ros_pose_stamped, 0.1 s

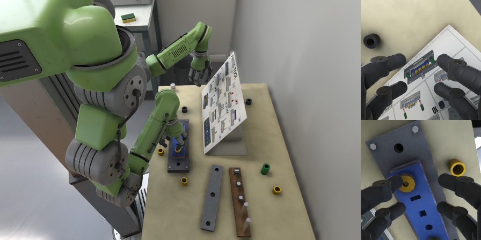R 222 -57 108, 0 0 -100, -78 63 0, 38, tips 18 -27 146, 18 27 146, -18 27 146, -18 -27 147. L 459 224 149, 0 0 -100, 92 40 0, 33, tips 19 25 147, 18 -24 146, -18 -24 147, -18 24 146. Base. Camera 113 -603 927, 17 62 -77, 94 -32 -5
right_pose: {position: {x: 0.2220, y: -0.0570, z: 0.1078}, orientation: {x: -0.430, y: 0.903, z: -0.002, w: 0.001}}
right_gripper: {position: 0.0380}
right_thumb: {thumb_x: 0.0180, thumb_y: -0.0269, thumb_z: 0.1464}
right_index: {index_x: 0.0184, index_y: 0.0271, index_z: 0.1463}
right_middle: {middle_x: -0.0184, middle_y: 0.0268, middle_z: 0.1463}
right_ring: {ring_x: -0.0184, ring_y: -0.0267, ring_z: 0.1466}
left_pose: {position: {x: 0.4588, y: 0.2243, z: 0.1494}, orientation: {x: -0.549, y: -0.836, z: 0.002, w: 0.002}}
left_gripper: {position: 0.0332}
left_thumb: {thumb_x: 0.0188, thumb_y: 0.0248, thumb_z: 0.1470}
left_index: {index_x: 0.0184, index_y: -0.0243, index_z: 0.1462}
left_middle: {middle_x: -0.0184, middle_y: -0.0239, middle_z: 0.1466}
left_ring: {ring_x: -0.0184, ring_y: 0.0242, ring_z: 0.1462}
base: {forward: 0.0000, left: 0.0000, turn_left: 0.000}

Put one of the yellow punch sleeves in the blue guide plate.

right_pose: {position: {x: 0.2104, y: -0.0502, z: 0.1099}, orientation: {x: -0.586, y: 0.810, z: 0.010, w: -0.012}}
right_gripper: {position: 0.0382}
right_thumb: {thumb_x: 0.0181, thumb_y: -0.0267, thumb_z: 0.1463}
right_index: {index_x: 0.0184, index_y: 0.0271, index_z: 0.1460}
right_middle: {middle_x: -0.0184, middle_y: 0.0269, middle_z: 0.1462}
right_ring: {ring_x: -0.0184, ring_y: -0.0270, ring_z: 0.1467}
left_pose: {position: {x: 0.4588, y: 0.2244, z: 0.1495}, orientation: {x: -0.549, y: -0.836, z: 0.002, w: 0.001}}
left_gripper: {position: 0.0329}
left_index: {index_x: 0.0184, index_y: -0.0242, index_z: 0.1462}
left_middle: {middle_x: -0.0184, middle_y: -0.0240, middle_z: 0.1460}
left_ring: {ring_x: -0.0184, ring_y: 0.0243, ring_z: 0.1461}
base: {forward: 0.0000, left: -0.0001, turn_left: 0.000}
